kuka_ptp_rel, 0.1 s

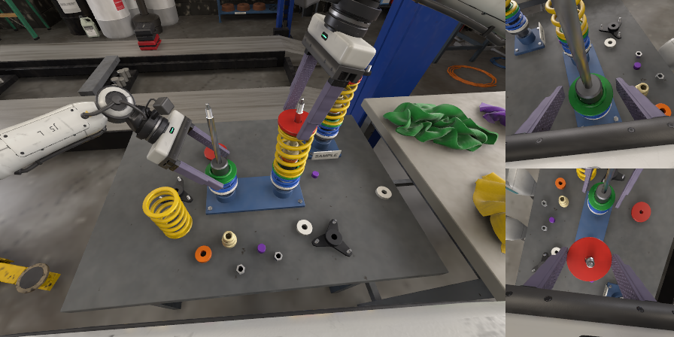R joints 98 37 -80 91 -73 93 -41, 481 -118 1013, -3 26 -97, 99 14 1, 82. L joints 69 43 -77 90 -66 63 -63, 476 60 866, -9 -70 -71, -99 13 0, 98. Torso joints 322. Base. Head -3 52. Camera 145 -5 1284, 61 -4 -79, -6 -100 0

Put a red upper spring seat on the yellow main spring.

R: GRIP(99.5)
L: GRIP(100.1)
